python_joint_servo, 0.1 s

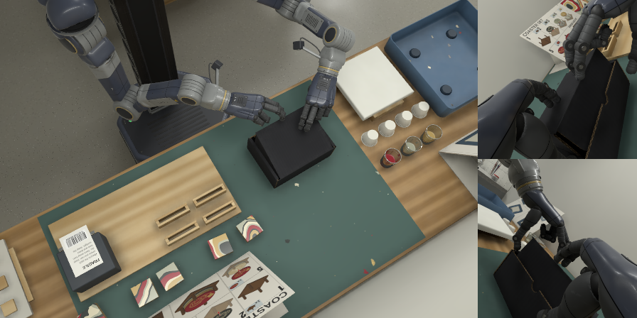R joints -25 23 -13 107 13 -53 -5, 474 147 116, 43 46 -78, 53 57 62, 76, tips 15 1 124, 24 92 125, 6 92 126, -10 40 66, -21 39 59. L joints 67 55 -58 93 89 -71 -39, 528 248 107, 25 -28 -93, -61 70 -37, 81, tips 14 4 122, 24 -92 125, 6 -92 125, -10 -40 66, -21 -39 59. Torso joints 468. Base. Camera 888 -237 1211, -29 21 -93, 51 86 3
right.servo_j([-0.442, 0.397, -0.230, 1.859, 0.228, -0.927, -0.096])
right.gripper.move(0.076)
right.move_thumb(0.015, 0.001, 0.124)
right.move_index(0.024, 0.092, 0.125)
right.move_middle(0.006, 0.092, 0.126)
right.move_ring(-0.010, 0.040, 0.066)
right.move_little(-0.021, 0.039, 0.059)
left.servo_j([1.162, 0.962, -1.012, 1.617, 1.558, -1.243, -0.687])
left.gripper.move(0.081)
left.move_thumb(0.014, 0.004, 0.122)
left.move_index(0.024, -0.092, 0.125)
left.move_middle(0.006, -0.092, 0.125)
left.move_ring(-0.010, -0.040, 0.066)
left.move_little(-0.021, -0.039, 0.059)
torso.move(0.468)
base.move(0.000, 0.000, 0.000)

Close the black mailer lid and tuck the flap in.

right.servo_j([-0.394, 0.482, -0.210, 1.805, 0.304, -1.016, -0.139])
right.gripper.move(0.077)
right.move_index(0.024, 0.093, 0.126)
right.move_ring(-0.010, 0.041, 0.066)
right.move_little(-0.021, 0.039, 0.060)
left.servo_j([1.165, 0.951, -1.016, 1.614, 1.555, -1.241, -0.698])
left.gripper.move(0.082)
left.move_thumb(0.015, 0.006, 0.122)
left.move_index(0.024, -0.091, 0.126)
